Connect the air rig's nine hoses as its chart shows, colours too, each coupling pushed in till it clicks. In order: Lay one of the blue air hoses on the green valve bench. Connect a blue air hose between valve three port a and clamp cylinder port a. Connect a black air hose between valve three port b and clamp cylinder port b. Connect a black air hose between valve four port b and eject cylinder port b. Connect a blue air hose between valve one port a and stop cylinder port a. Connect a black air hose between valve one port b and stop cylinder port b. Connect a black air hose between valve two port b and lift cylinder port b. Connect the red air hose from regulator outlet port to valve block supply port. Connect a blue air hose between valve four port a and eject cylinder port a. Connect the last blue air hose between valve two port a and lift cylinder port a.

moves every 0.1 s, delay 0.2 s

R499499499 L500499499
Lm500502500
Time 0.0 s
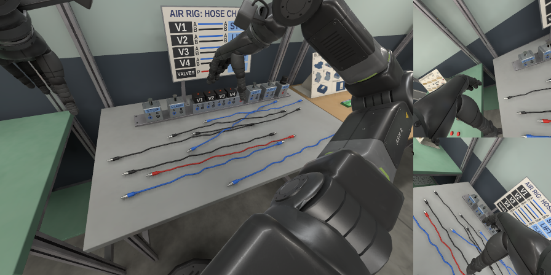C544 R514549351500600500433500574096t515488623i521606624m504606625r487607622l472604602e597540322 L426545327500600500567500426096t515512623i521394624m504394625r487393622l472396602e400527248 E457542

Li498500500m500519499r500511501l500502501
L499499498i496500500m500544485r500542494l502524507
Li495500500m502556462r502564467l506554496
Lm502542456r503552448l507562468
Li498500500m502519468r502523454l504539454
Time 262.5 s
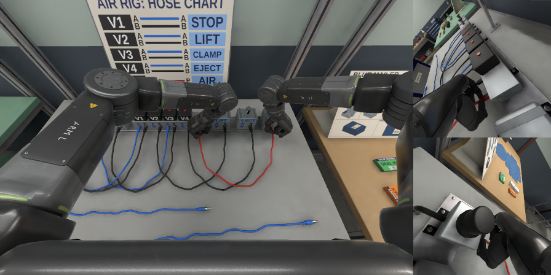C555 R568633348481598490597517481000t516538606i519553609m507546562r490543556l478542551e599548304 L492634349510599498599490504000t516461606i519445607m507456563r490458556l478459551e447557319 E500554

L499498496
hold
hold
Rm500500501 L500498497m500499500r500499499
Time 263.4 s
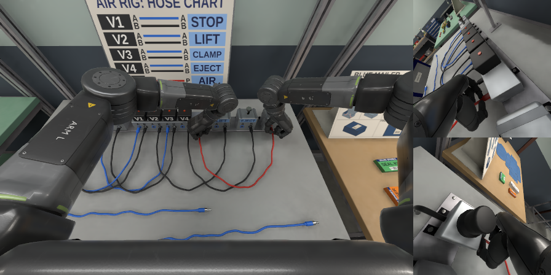C555 R568633347481598490597517481000t517537606i519556607m507544568r490541560l478539555e599548303 L492633348510599498599490504000t518463605i519443607m507456569r490459560l479460555e447557318 E500554

Rt500495499i499504500m499500504r500500502l500500502 Lt500504501i499495501r500500502l500500502
Rt500499499r500500502 Li500499500r500500502
R499498500t499501499l500500502 L499498500i500501500m500500501l500500501
R499492498i500499500r500500501 L498491498t500499500r500500502
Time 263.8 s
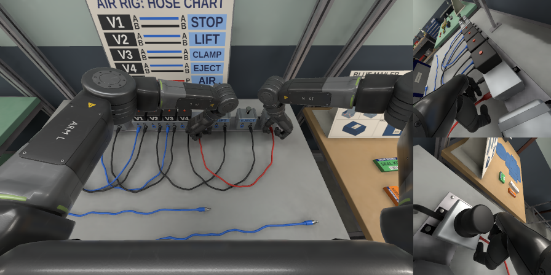C555 R568633347480598490597517481011t518528607i517566607m506543573r490540565l478539557e599548304 L492633348510599498599490504011t518471607i517434608m506456574r490459563l479461559e447557319 E500554

R499485496 L498481495500498499500i500501500
R500479492l501500501e504487497 L496471486500495499500r500501501
R500478488500501500500 L492468477500491498500r500501501
R500477482500503500500 L477475470500486499500e468480499
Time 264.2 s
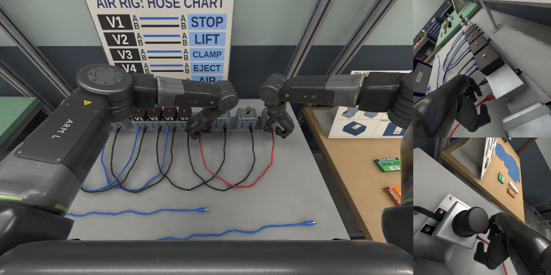C555 R568629346480598490597517481010t517529607i517565608m506543574r490540566l478539559e600545303 L492627346511599499599489507010t518470607i518435608m506456574r490459565l479461559e444553319 E500554

R497479477500504500500 L462486467500483499500e458482497
R488484474500508499500 L452495467500481500500e455478494
R478491472500512498500 L449499468499481501500e457480492
R472496471500514497500 L448499470499481501500
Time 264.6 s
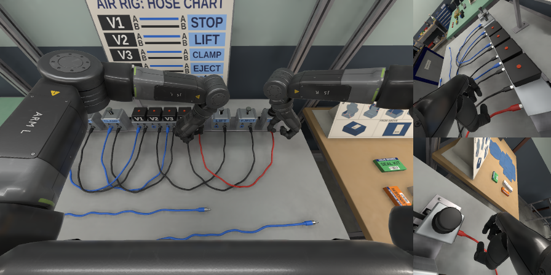C555 R567622338480598491595517476010t517529607i517565608m506543574r490540566l479539559e604541300 L480621335512599502596487526010t518470607i518435608m506456574r490460566l479461559e430546318 E500554

R471499471500515497500 L448501470499482501500
R471498473501515498500 L447499471499482501500
R470500473500515498500 L447501471499482502500
R470501474500515498500 L447501471499482502500
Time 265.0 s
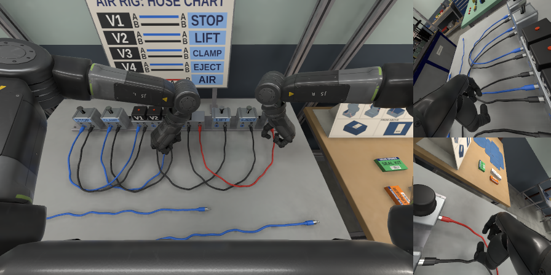C555 R556620328483598496590514458010t517529607i517565608m506543574r490540566l479539559e601541302 L461620324511599504587489548010t518470607i518435608m506456574r490460566l479461559e411541313 E500554

R470501474500515498500e482501512 L448501471499482502500
R470501475500515498500 L448501471499482501500
R470501475500514498500 L449501472499482501500
R470502475500514498500 L449502472498482501500
